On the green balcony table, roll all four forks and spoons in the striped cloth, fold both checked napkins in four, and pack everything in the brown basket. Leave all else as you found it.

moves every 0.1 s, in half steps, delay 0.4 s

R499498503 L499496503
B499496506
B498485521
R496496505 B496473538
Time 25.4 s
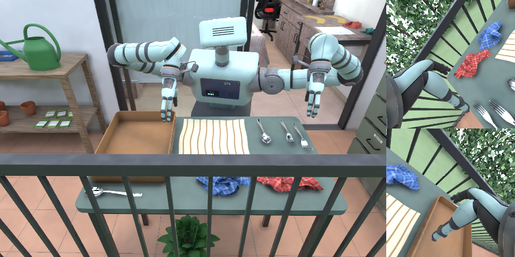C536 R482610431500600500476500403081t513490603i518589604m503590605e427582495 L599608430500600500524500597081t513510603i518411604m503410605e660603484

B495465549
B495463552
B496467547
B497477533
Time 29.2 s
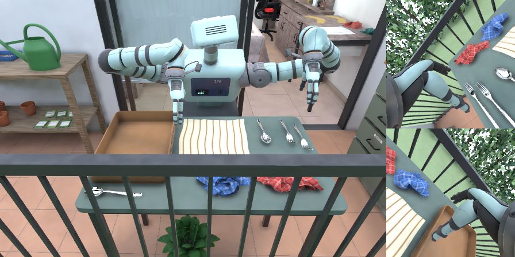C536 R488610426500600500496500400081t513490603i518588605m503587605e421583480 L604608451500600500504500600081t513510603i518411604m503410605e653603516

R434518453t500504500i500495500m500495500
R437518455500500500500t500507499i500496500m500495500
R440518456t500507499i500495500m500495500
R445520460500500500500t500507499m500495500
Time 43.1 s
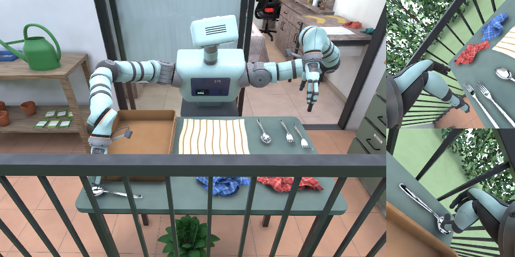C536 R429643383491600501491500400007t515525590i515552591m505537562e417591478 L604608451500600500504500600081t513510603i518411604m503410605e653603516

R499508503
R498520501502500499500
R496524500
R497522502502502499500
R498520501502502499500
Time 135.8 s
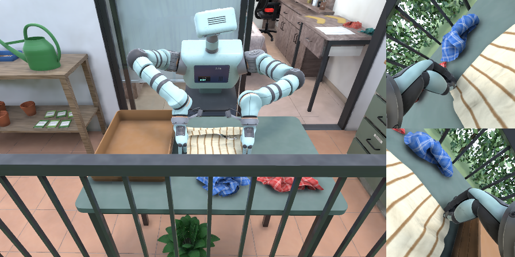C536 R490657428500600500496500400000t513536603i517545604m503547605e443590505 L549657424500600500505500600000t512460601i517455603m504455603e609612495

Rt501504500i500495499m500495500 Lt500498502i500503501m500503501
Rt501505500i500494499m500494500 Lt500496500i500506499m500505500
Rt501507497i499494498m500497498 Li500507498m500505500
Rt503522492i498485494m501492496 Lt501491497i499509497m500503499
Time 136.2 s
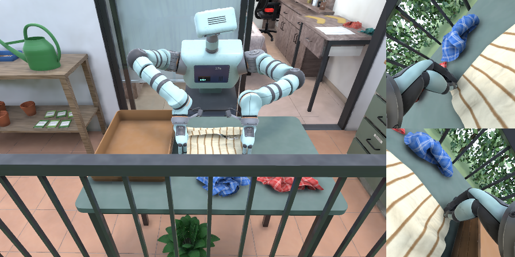C536 R490656428500600500496500400000t512536605i518545606m503543606e443590505 L549656424500600500505500600000t512464604i518455606m504456605e609612495

Rt505533483i496478488m501489493 Lt503478491i498516493m501506496
Rt506535481i497477487m501488493 Lt505467483i497522488m501509494
Lt506466481i497523487m501510494
hold
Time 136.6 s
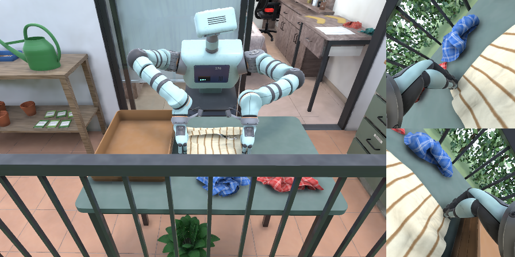C536 R491656428500600500496500400000t512538605i518542605m503539605e443590505 L549656424500600500505500600000t512463605i518457606m503460605e608612495

hold
Ri497481489
Lt506471483
hold
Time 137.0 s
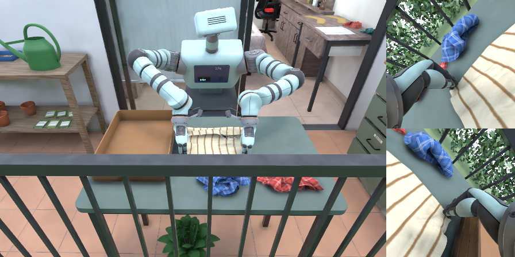C536 R491656428500600500496500400000t511540604i518539604m504538605e443590505 L549656424500600500505500600000t511457604i518461605m503461604e608612495

R499498503 L501498502
R500492504 L500492504
R501482509 L501482509
R500476512 L500476512
R500474512 L501476513
R502476511 L502476511
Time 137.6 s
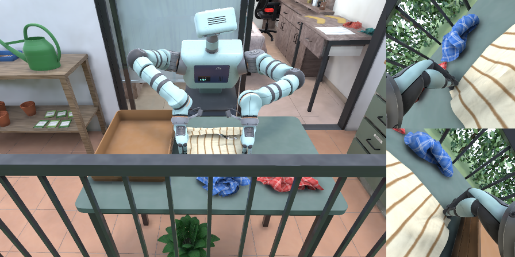C536 R491656428500600500496500400000t511541604i518539604m504538605e443590505 L549656424500600500505500600000t511456603i518461604m503462604e609612495

R501478509 L501476509t502506502i500498501m501496501
R501478509t501496501i500502501m500503501 L499478510t502508502
R501480509 L499480510
R500486507t501497500 L501486506t501506501
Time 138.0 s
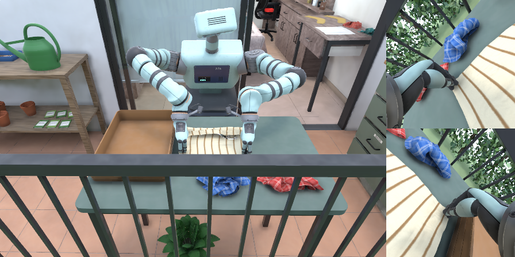C536 R491652430500600500496500400000t511541604i518539604m504538605e442587507 L549652426500600500505500600000t511455603i518460605m503462604e610609495

Ri500499500m499502500 Lt500502500i499504499m500499501
Rt500499499i500499500 Lt500503500i500503499m499498501
L499498503t499504500i500501499
Rt500500499 Li500501500
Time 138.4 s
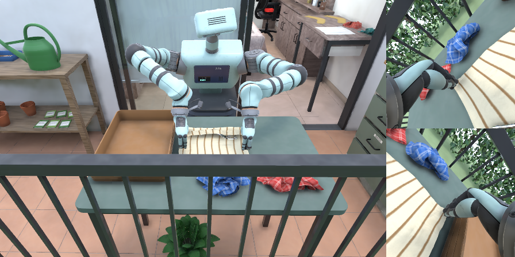C536 R491648431500600500496500400000t512538605i518542606m504540605e441585508 L549648427500600500505500600000t512458603i519456606m504460604e610607496

Rt500501499 Lt499502500i500501500
Rt501502499 Lt499502500
Ri500499499m500501500
Rt501502499m500500501 Lt499503500i500501500
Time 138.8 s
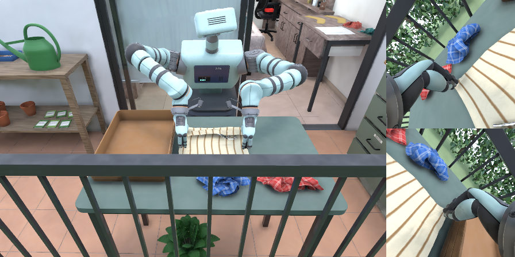C536 R491648431500600500496500400000t511537604i519542606m503541605e441585508 L549648427500600500505500600000t512459602i519457605m503461604e610607496

Rm500500501
Rt500502499
Rt500502500i501501501m500501500 Lm499497502
Lt498502500
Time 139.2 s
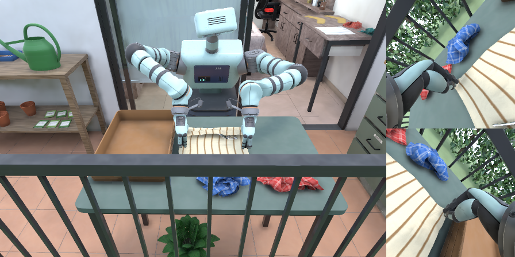C536 R491648431500600500496500400000t511537603i519541605m503541605e441585508 L549648427500600500505500600000t512459602i520457606m503461604e610607496

Rt500501499 Li501500500
Rt500500499i500501500 Li501499500
Rt500501499i500499500 Lt498502500
R498500501t500500499 L501500502t498504500i501498500m499496501
R499506498t500498500i500502500m499502500 L499504498497500499500t498506501i501494502m499494502
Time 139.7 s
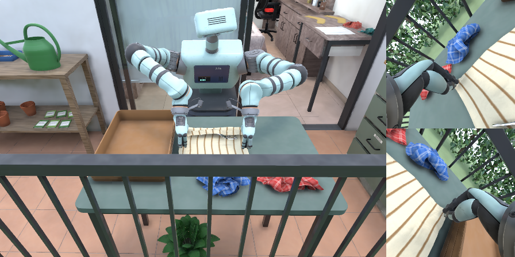C536 R491648431500600500496500400000t511537604i520542605m503542605e441585508 L549648427500600500505500600000t512460601i520458605m503461604e610607496

R501508497497500499500t499491501i500507501m499509501 L498508497t498513501i501489503m498490502
R501508497t499488501i500508500 L499508498498498501500t498515502i502485503m499489502
R499508498t500492501i500508500m500507500 L500508500t500510501i501490502m500493500
R500508500497500499500t501491501i500510500m501508500 L500508500497500499500t501509501i500491500m501491500
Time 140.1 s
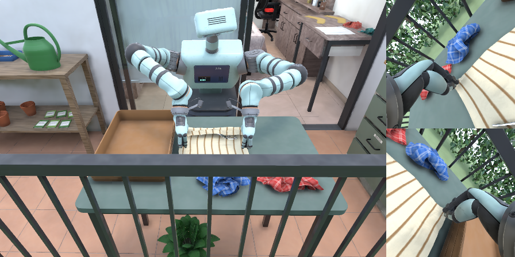C536 R491648431500600500496500400000t512537603i520542606m503542605e441585508 L549648427500600500505500600000t511461601i520460605m502460604e610608496

R499508503t501492500i499509500m501508499 L498508501t502507501i499490500m501492500
R499508503t501494500 L498506501t501505501i498492499m501494500
R498508501i499503500 L500506500t501502501
R500508500i499501500 L501508502i499497498
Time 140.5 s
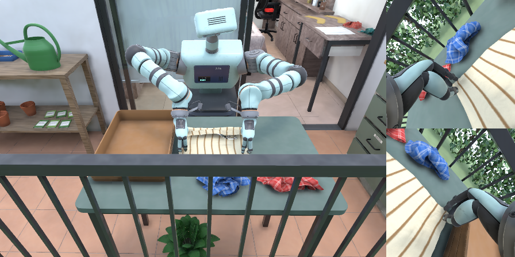C536 R491651430500600498496498400011t511527604i520550606m502551606e441587507 L549651426500600498504502600014t510475603i522447608m501449606e610609496

R501508502t501500500 L501508502t501499500i499501498m501500499
R500506504 L501508502t501499500
R500506504 L499506503i499502499
R499506503 L499506503t501499501i499501499
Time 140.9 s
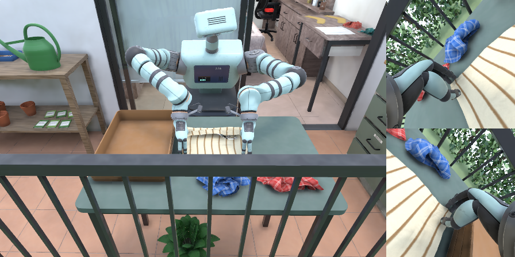C536 R491653430500600498496498400025t512521604i519558606m503558605e441588506 L549653426500600498504502600027t511481604i520440608m502442606e610610495

R501506502 L499506503
R501506502 L501506502
R499504503 L501506502
Rt500500501 L501506502t501500500
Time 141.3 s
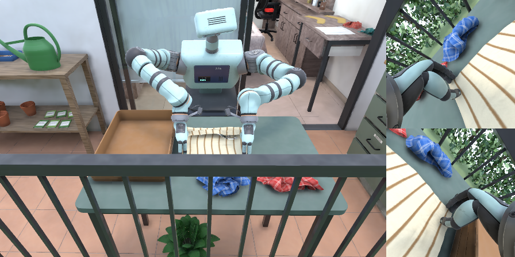C536 R491656430501600498496498400025t513521604i518558606m503558605e441589506 L548656426500600498504502600025t512480604i518442606m503442605e610612495

Ri500499499
hold
Lt501501500
R500506500i500501500
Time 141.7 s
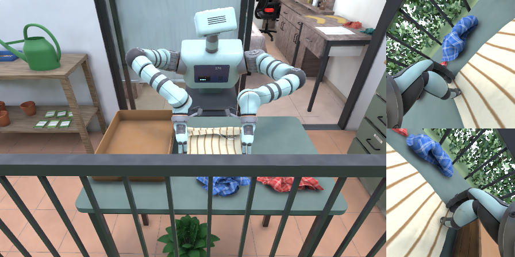C536 R491656430501600497496497400024t513521604i518558606m503558605e442589506 L549656426500600498504502600024t512478604i518442605m503442605e610612495

Rt501504499i500499500m501499500 Lt501496500i500502500m500501500
Rt502514497i499493499m501496499 Lt502486497i500509498m500505499
Rt503522492i499487496m501493497 Lt503477492i499515495m500508497
Rt502522492i499486496m500492498 Lt503476491i499515495m500509497
Rt501511496i500493498m500495499 Lt501489496i500507498m500504499
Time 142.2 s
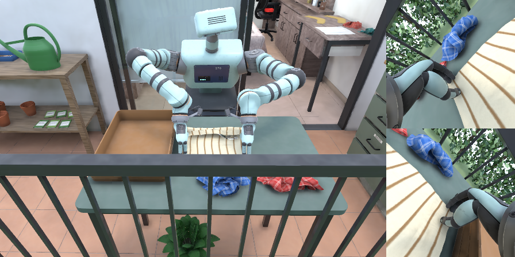C536 R491656430501600498496498400023t512522604i518558605m503558605e442589506 L549656426500600498504502600023t512478604i518442605m503442605e610612495

Rt500501500i500498500m500499501 Lt500498500i500502500m500500501
Rt499499501i500500501m500501501 Lt500501501i500500501m500498502
Rt499496502i500500501 Lt499503502i500499501
Rt499496502i500501501m500501501 L501502502500500500500t499503501
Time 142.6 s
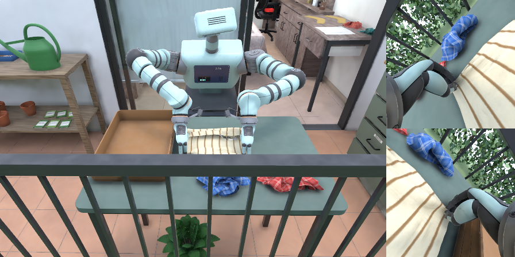C536 R491657429501600498496498400000t514537600i517549603m504550603e442590506 L548657426500600498504502600000t514464601i517452603m503451602e610612495

Rt499494502i500502501m500501501 Lt499505502i500497501m500498501
Rt499493502i500504501m500502501 Lt499508503i500496502m500497502
Rm500502501 Lt499507503i500495502
Rt500499501i500502501m500501501 Lt499504501i500497501m500498501
Rt501507498i500495499m500498500 Lt500495498i500503499m500502499
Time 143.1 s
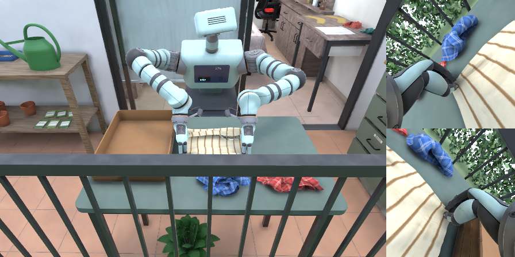C536 R491657430501600497496497400004t513533602i517549604m504551604e442589506 L549657426500600497504503600002t514466602i517452603m503450604e610612495

Rt502515494i500490496m500495498 Lt501489496i500508497m500504498
Rt502518492i500488495m500494497 Li500507498m500504499
Rt503520490i499487494m500493497 Lt502485493i500510496m500505498
R499502503t503521489i499486494 Lt503479489i499514494m500507497
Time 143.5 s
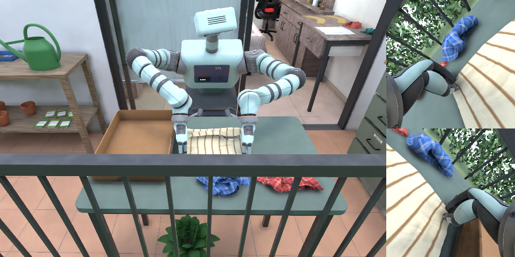C536 R491657430501600497496497400006t513532603i517550604m504551604e442589506 L549656426500600497504503600006t513468603i517449605m503449604e610612495

Ri499485494 Li499515494
Rt504521488i501484493m500494497 Lt503478488i499515493
Rt504522488i501483493m500493497 Li500516493m501505498
Lt503477487i500517492
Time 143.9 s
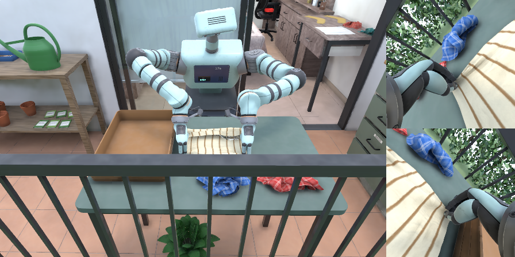C536 R491657430501600497496497400000t513537602i516548603m504548603e442589506 L549657426500600497504503600000t514463602i518452604m503454603e610612495

Ri495487494 L501504502
Rt504521488m501492497 Lt503477487m500505498
hold
hold
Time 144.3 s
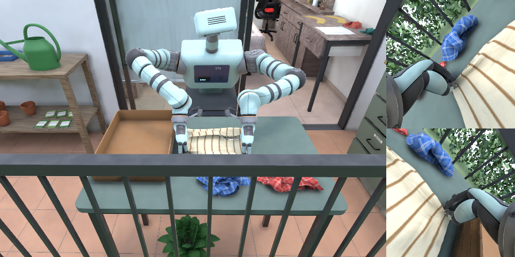C536 R491657430501600497496497400000t513539601i522544603m503548603e442590506 L549657426500600497504503600000t514463602i518452604m504455603e610612495

hold
R499490503 L502492503
R500480504m500492497 L503482505
R500472507 L501472506
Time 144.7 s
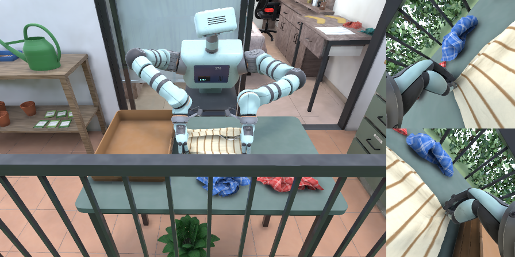C536 R491657430501600497496497400000t513540601i523542603m504547603e442590506 L548657426500600497504503600000t513463602i516452604m503455603e610612495

R499468510 L502470511i501518492
R500470512t504521489 L503472512
R500474512e506484506 L502472511t504477487m501505498
R500474512498500501500t504521488m501491496e504484507 L503474512497500499500e502484503
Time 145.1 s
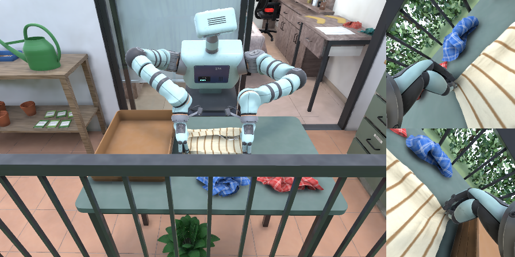C536 R491654430501600498496498400000t513540601i523542603m503547604e441588507 L549654426500600498504502600000t513463602i516452604m503455603e611611495

R499474514497502502500t504521488i493488495m501490496 L502476515496500500500
R499472519494502501500i493488494 L501472518496500500500
R500476523494500501500t504522487 L501474522496500500500
R498476524496500500500i493488494m501490496 L502474524496500500500
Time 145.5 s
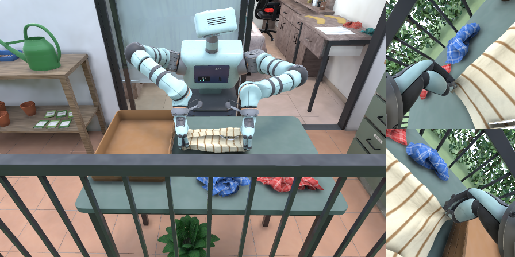C536 R491649432500600497496497400000t512540601i523543603m503548604e441584508 L549649428500600497504503600000t512463602i514452604m504456603e611608496

R499476526496500500500 L502476527496500500500
R500476528496500500500i494487493m501490495 L503476529495500499500
R500478528496500500500m500490495 L503476529495500499500
R498486520i495485492 L501484518
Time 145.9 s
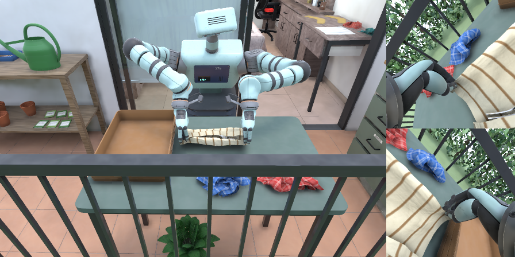C536 R491643436500600493495493400000t512540602i523542603m503547605e439579512 L549643432500600493504507600000t512463602i514452604m504455603e615604498

Ri498483491 L501494506
hold
Rt505523487
hold
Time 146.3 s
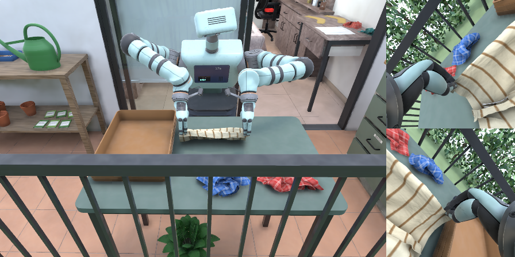C536 R491638441500599489495489401000t511540602i518545604m503547605e436576515 L549639437500599489504511599000t512463602i514452604m504455603e617601500

R499496505 L501494506
R499484519498500501500 L502484520498500501500
R497474532 L502472536
R497472539498500501500 L503470545498500501500
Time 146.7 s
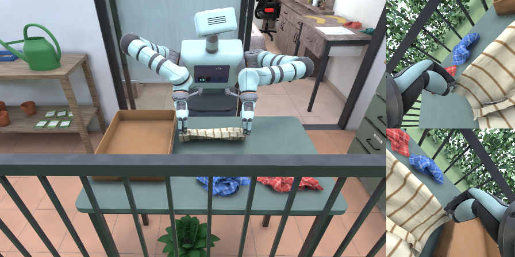C536 R491639441500599490495490401000t511540602i518545604m503547605e436576516 L549639437500599490504510599000t512463602i514452604m504455603e617601500

R499476542498500501500 L503474545496500500500
R500484539498500501500 L503482542
R500490539498498501500 L503490542498500501500
R499498542 L504496544
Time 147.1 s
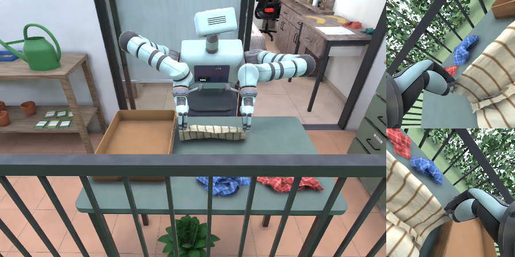C536 R491634447499599488496488401000t511541602i518545604m503547605e434573519 L549635444499599488504512599000t512463602i514452604m504455603e620598502

R500504544500500500500 L503502545
R501508546 L503506545
R498512545 L504512546
R499516542 L503516545
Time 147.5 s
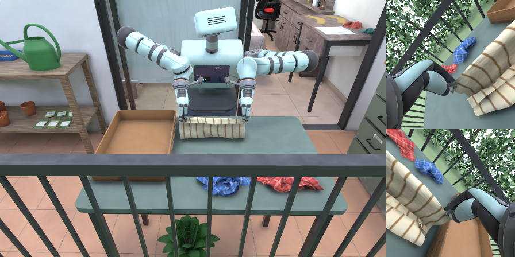C536 R492632455499599486496486401000t511541602i518545604m503547605e431571523 L550633453499599486504514599000t512463602i514452604m504455603e623595505

R500518539m501489495 L502518540
R499520535 L502520536
R500522532 L502520531
R499524531 L503524529
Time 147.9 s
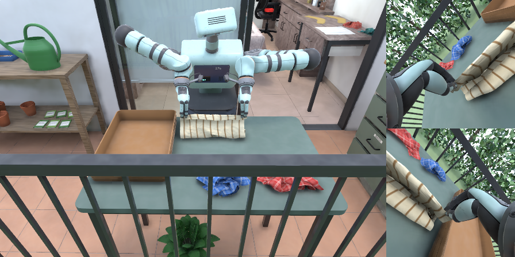C536 R492635465499599486496486401000t511541602i518545604m503547605e429571525 L550635462499599486504514599000t512463602i514452604m504455603e626594507

R498526529i498482491 L503528529
R499532526 L502530524
R499532522 L501530522
R498520513t506524486 L501518513
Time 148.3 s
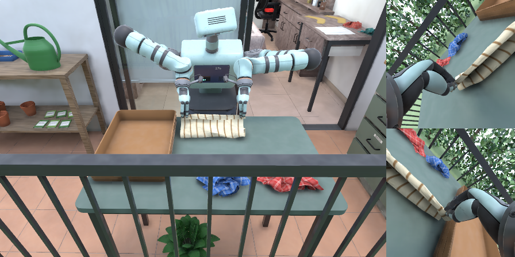C536 R492641472499599486496486401000t511540602i518545604m502547605e428571525 L551641469499599486504514599000t512463602i514452604m504455603e627595508

R499506505 L501504506
hold
L501498502
R499500503 L501500502
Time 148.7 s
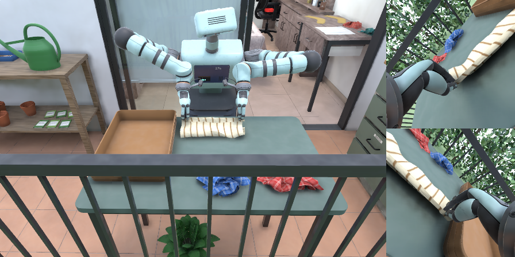C536 R492647476499599486496486401000t511540602i519544605m502546605e429573523 L551647473499599486504514599000t512463602i514452604m504455603e627597507

R500508507503500501500 L501510506504500500500
R499518510507502500500 L501518509508500498500
R499520510509502499500e504506491 L501520509508500498500
R498520508509500499500e505506493 L501520509509500499500
R499520505509500499500 L501520506511500498500
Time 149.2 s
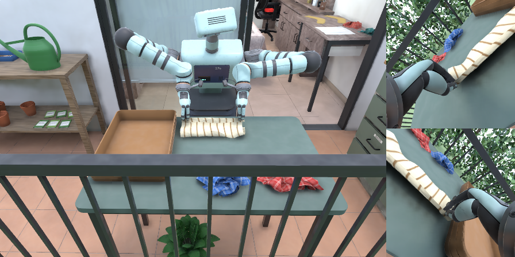C536 R493647476499599487496487401000t511540602i519544605m502546605e429573523 L551647473499599487504513599000t512463602i514452604m504455603e627598507

R499518503509500499500 L499518503511500498500
R498514504509500499500 L498514501509500499500
R497510502509500499500 L501510502507500500500
R498506501t504517491i497487493m502492496 L502504503504500500500t503483492i502514495m500503499
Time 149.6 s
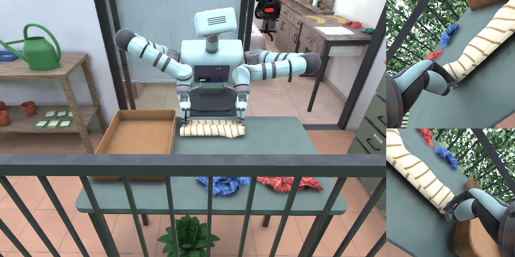C536 R493652478499600493496493400000t511540602i519544605m502546605e430574521 L551652475500600493504507600000t512463602i514452604m504455603e626600506

R499502503503500501500t502502499i498497498m502498499 L502500503t501496499i502507499m500499501
Rt501491502i499503500m501502500 Lt500506502i502501501m499496502
Rt502489503i499504501m501502500 Lt500507502i502499501
Rt502489503 Lt499507502i502498501m499497502
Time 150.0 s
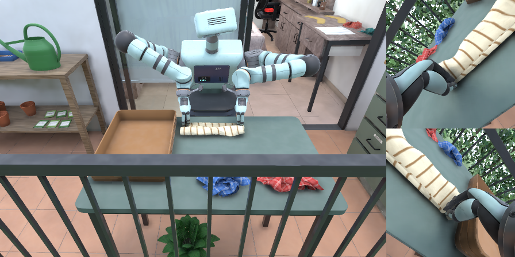C536 R492655478500600499496499400000t511540602i519544605m502546605e430576520 L551655475500600499504501600000t512463602i514452604m504455603e626601505

R499498503t501493501i499503500m500503500 L499498503t500506501i501496500m500497500
Rt500496500i500503500m500503500 Lm500497500
R500498504t500499499i500502500m500502500 L499498505t500501500i500498500m500498500
R501496506t500496499i500505500m500505500 Lt500504500i500496500m500496500
